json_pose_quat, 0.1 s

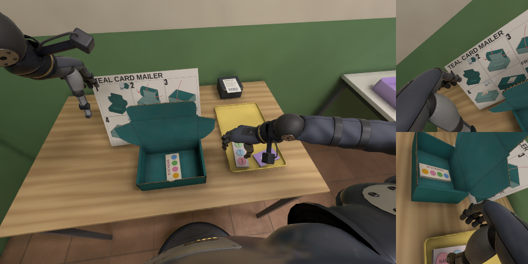R 374 -231 885, 0 0 -100, 70 72 0, 67, tips 15 6 124, 21 88 125, 4 88 125, -13 88 122, -27 87 110. L 507 174 1126, 0 0 -100, -100 0 0, 96, tips 15 12 123, 21 -106 124, 4 -106 125, -13 -107 122, -28 -104 102. Base. Head -15 54. Camera 121 -19 1412, 57 -15 -81, -25 -97 0
{"right": {"position": [0.374, -0.231, 0.885], "rotation": [0.001, -0.375, -0.927, 0.001], "gripper": 0.067, "thumb": [0.015, 0.006, 0.124], "index": [0.021, 0.088, 0.125], "middle": [0.004, 0.088, 0.125], "ring": [-0.013, 0.088, 0.122], "little": [-0.027, 0.087, 0.110]}, "left": {"position": [0.507, 0.174, 1.126], "rotation": [0.001, 0.707, -0.707, 0.000], "gripper": 0.096, "thumb": [0.015, 0.012, 0.123], "index": [0.021, -0.106, 0.124], "middle": [0.004, -0.106, 0.125], "ring": [-0.013, -0.107, 0.122], "little": [-0.028, -0.104, 0.102]}, "base": [0.000, 0.000, 0.000], "head": [-0.254, 0.936]}

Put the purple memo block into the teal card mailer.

{"right": {"position": [0.369, -0.282, 0.873], "rotation": [0.000, -0.474, -0.881, 0.005], "middle": [0.004, 0.087, 0.125], "little": [-0.028, 0.090, 0.108]}, "left": {"position": [0.507, 0.175, 1.125], "rotation": [0.000, 0.707, -0.707, 0.000]}}
